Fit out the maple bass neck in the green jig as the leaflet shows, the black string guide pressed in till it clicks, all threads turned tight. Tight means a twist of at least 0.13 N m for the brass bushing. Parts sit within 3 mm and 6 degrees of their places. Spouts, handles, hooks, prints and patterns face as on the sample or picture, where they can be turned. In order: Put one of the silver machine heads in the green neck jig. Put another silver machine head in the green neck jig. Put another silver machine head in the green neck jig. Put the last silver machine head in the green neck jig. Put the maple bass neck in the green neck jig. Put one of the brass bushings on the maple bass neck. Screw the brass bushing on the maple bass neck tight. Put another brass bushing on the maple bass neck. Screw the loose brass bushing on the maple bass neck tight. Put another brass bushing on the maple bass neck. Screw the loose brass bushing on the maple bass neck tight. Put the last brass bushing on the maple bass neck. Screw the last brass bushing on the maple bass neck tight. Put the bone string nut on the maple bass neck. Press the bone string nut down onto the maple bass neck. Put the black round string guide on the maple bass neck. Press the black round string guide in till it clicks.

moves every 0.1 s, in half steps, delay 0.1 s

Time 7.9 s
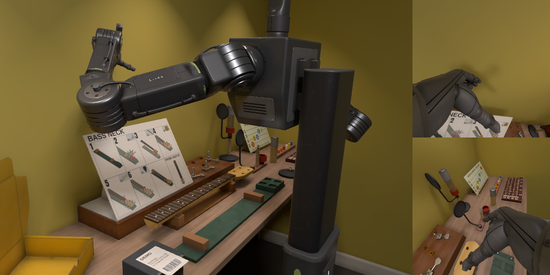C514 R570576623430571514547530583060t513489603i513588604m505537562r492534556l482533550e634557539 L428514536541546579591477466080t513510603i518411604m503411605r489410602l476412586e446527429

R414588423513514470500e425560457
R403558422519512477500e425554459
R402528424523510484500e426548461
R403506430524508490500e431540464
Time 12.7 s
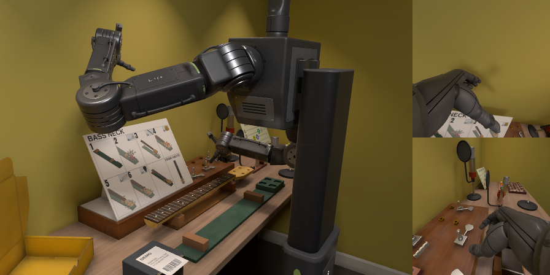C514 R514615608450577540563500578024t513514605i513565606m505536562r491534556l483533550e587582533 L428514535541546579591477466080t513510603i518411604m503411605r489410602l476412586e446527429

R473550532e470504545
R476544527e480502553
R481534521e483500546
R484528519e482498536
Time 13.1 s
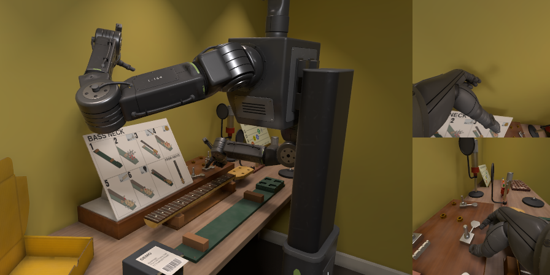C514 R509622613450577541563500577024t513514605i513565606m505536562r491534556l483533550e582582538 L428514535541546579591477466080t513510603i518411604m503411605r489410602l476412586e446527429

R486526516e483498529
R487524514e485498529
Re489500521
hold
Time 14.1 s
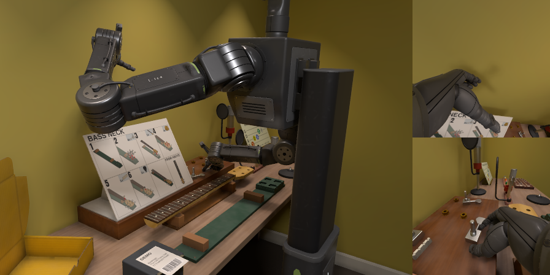C514 R506627615450577541563500577024t513514605i513565606m505536562r491534556l483533550e579582545 L428514535541546579591477466080t513510603i518411604m503411605r489410602l476412586e446527429

Rt500505500i500493500
Rt500505500i500493500m500501500
Rt499505500i500493500
hold
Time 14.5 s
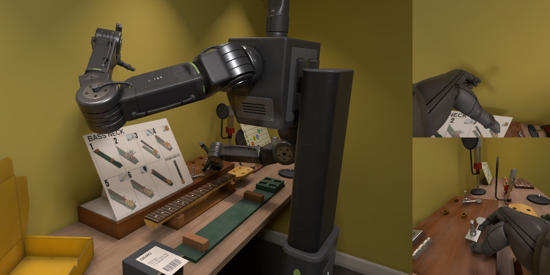C514 R506627615450577541563500577016t513518605i513558606m505536562r491534556l483533550e579582545 L428514535541546579591477466080t513510603i518411604m503411605r489410602l476412586e446527429

Rt500507498i501491497l500500499
Rt501514496i502485494m500500497r500500498l500500498
Rt502521494i503479492
Ri503481493r500500497l501500498
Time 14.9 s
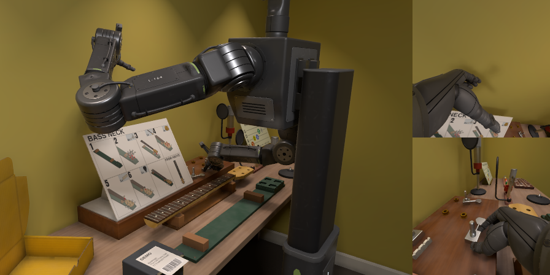C514 R506627615450577541563500577014t513519605i512555605m505537562r491534555l482533549e579582545 L428514535541546579591477466080t513510603i518411604m503411605r489410602l476412586e446527429

Rt502521494m500500497l501500498
Rr500500498
Rm500500497r500500498l500500498
hold
Rt502520494m500500498r500500498l500500498
R502496501
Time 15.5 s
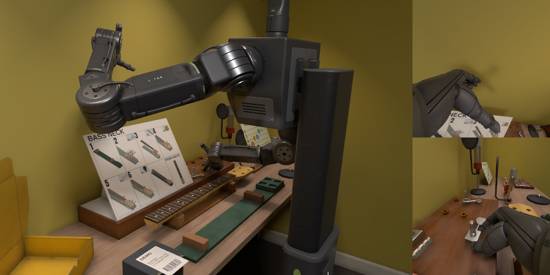C514 R506627615450577541563500577013t513520604i513555605m505537556r492533551l482533546e579582545 L428514535541546579591477466080t513510603i518411604m503411605r489410602l476412586e446527429

R502482501m500500498r500500498l500501498
R506462500
R516444498500492500500
R530436494500482500500m500501498r500501499l500501499
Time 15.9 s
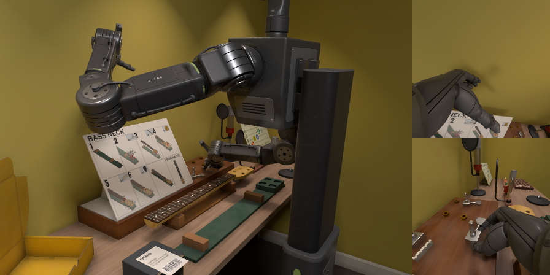C514 R507624616450577541563500577013t513520604i512555605m505537554r492533549l482534544e580582545 L428514535541546579591477466080t513510603i518411604m503411605r489410602l476412586e446527429

R546444494500468500500e591488516
R562460492500458500500e616478526
R570478490500452500500e633464534
R574490489500448500500r500501499l500501500e636452539
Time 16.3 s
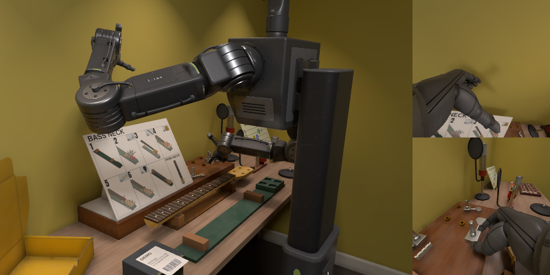C514 R513616614445577532550500586014t513520604i512555605m505538552r492534548l482534543e591581546 L428514535541545579591477466080t513510603i518411604m503411605r489410602l476412586e446527429

R574498489500448502500e633440544
R574502489500446502500
R574504489500446500500
R573504487500446500500r499501500
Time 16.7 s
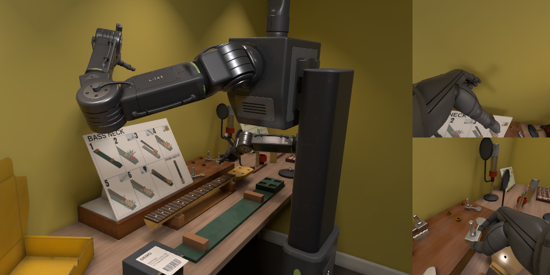C514 R522616613438577518528500596014t513520604i512555605m505538552r492535547l482535543e611573552 L428514535541546579591477466080t513510603i518411604m503411605r489410602l476412586e446527429

R573504487498446500500
R573504487498446500500
R573502487498446500500
R574502489500448500500
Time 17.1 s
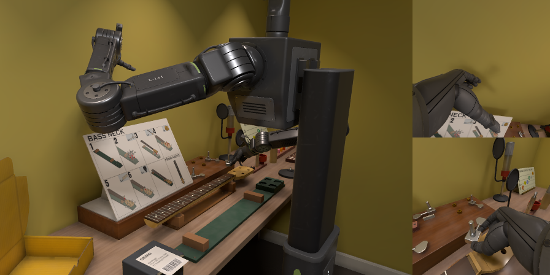C514 R534617610436577498497500600014t513520604i512555605m505538552r491536547l481535543e627559560 L428514535541546579591477466080t513510603i518411604m503411605r489410602l476412586e446527429

R574504489500448500500
R574504489500448500500
R573504487500446500500
R571502488500446500500
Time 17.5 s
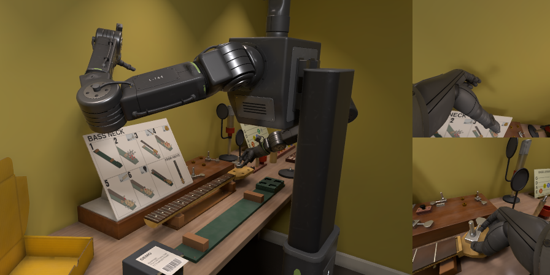C514 R544617608438577483473500596014t513520604i513555605m505538552r491536547l481535543e636545568 L428514536541546579591477466080t513510603i518411604m503411605r489410602l476412586e446527429

R571502488500446500500
R569502488498446500500
R571504488498446500500e500458533
R569506486498446500500e495468530
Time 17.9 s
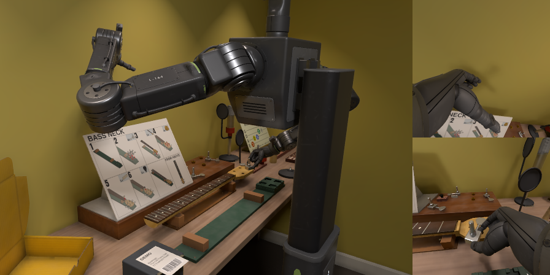C514 R555618606446577466447500585014t513520604i513555605m505538552r491536547l481535543e638535574 L428514536541546579591477466080t513510603i518411604m503411605r489410602l476412586e446527429

R569514486500448500500
R564524485500450500500
R555540488500458500500
R543550491500468500500
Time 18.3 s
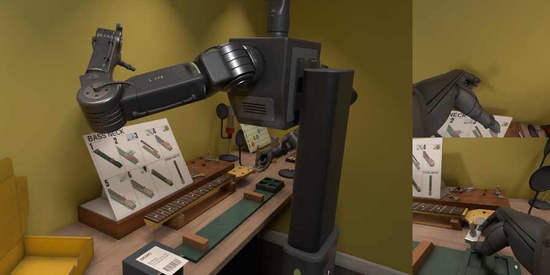C514 R565620604457577452426500567014t513520604i513555605m505538552r491536547l481535543e637531578 L428514536541546579591477466080t513510603i518411604m503411605r489410602l476412586e446527429

R527556493500480500500
R514552497
R505538497
hold
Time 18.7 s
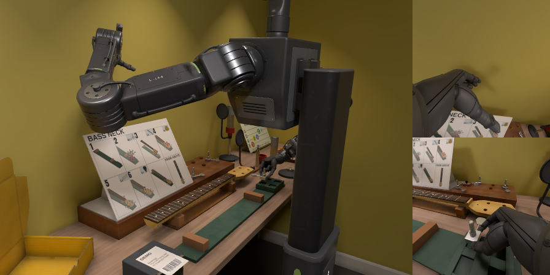C514 R571628603464576447417500556014t513520604i512555605m505538552r491536547l481535543e634537579 L428514536541546579591477466080t513510603i518411604m503411605r489410602l476412586e446527429

hold
hold
hold
hold
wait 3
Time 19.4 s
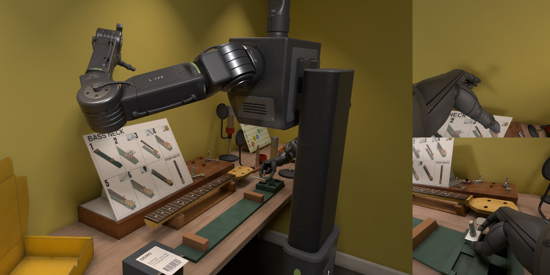C514 R571631603464577447417500555014t513520604i512555605m505538552r491536547l481535543e632540579 L428514536541546579591477466080t513510603i518411604m503411605r489410602l476412586e446527429

hold
R500498498500498500500
R498502499498498500500
R496506499496496501500
R496508499
R496510499
R498510499498498500500
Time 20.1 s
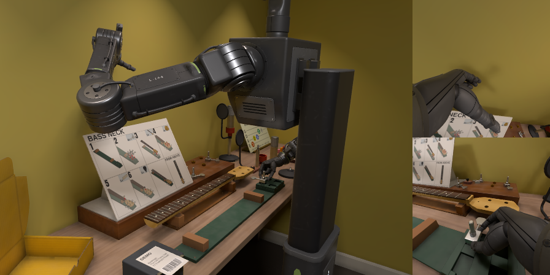C514 R571632603465576445416500554014t513520604i512555605m505538552r491536547l481535543e631541580 L428514536541546579591477466080t513510603i518411604m503411605r489410602l476412586e446527429

R500510498
R501510498
R501508498
R501506498
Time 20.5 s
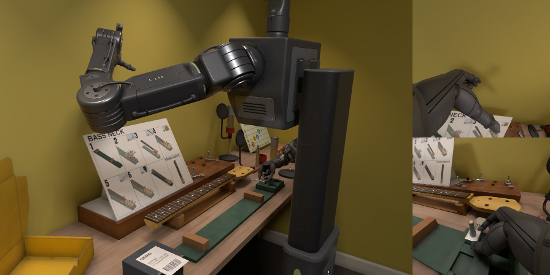C514 R570633603465575444416501554014t513520604i512555605m505538552r491536547l481535543e630543580 L428514536541546579591477466080t513510603i518411604m503411605r489410602l476412586e446527429

hold
hold
hold
hold
Rt502515496i502486496
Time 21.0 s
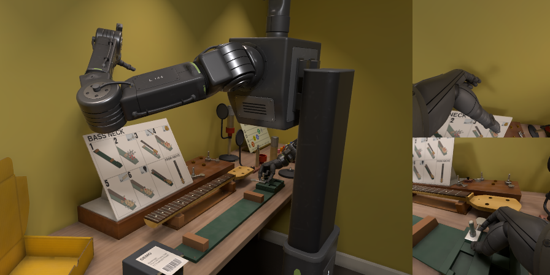C514 R570634603465575444415501553014t513520604i513554605m505538552r491536547l481535543e629544579 L428514535541546579591477466080t513510603i518411604m503411605r489410602l476412586e446527429

Rt501505499i501495499
Rt500499500i500501500
Rt500499500i500502500
Rt500499500i500502500
